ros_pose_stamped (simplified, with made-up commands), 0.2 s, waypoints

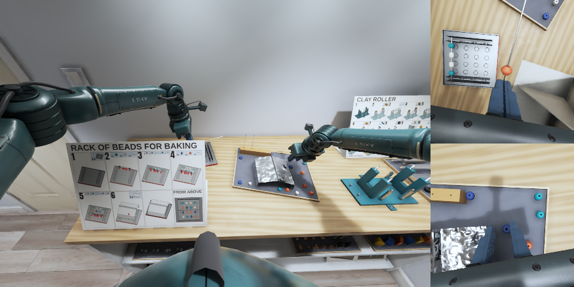R 577 -374 69, 40 1 -92, 5 -100 1, 25. L 582 71 170, 2 -21 -98, -100 -7 0, 1. Base. Camera 113 -3 571, 76 -3 -65, -4 -100 0
right_pose: {position: {x: 0.5767, y: -0.3740, z: 0.0687}, orientation: {x: -0.978, y: -0.025, z: -0.205, w: 0.001}}
right_gripper: {position: 0.0250}
left_pose: {position: {x: 0.5822, y: 0.0711, z: 0.1702}, orientation: {x: 0.726, y: -0.680, z: 0.078, w: 0.070}}
left_gripper: {position: 0.0009}
base: {forward: 0.0000, left: 0.0000, turn_left: 0.000}

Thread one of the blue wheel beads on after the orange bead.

right_pose: {position: {x: 0.5766, y: -0.3766, z: 0.0437}, orientation: {x: -0.978, y: -0.025, z: -0.205, w: 0.002}}
left_pose: {position: {x: 0.5824, y: 0.0709, z: 0.1702}, orientation: {x: 0.726, y: -0.680, z: 0.077, w: 0.070}}
left_gripper: {position: 0.0000}
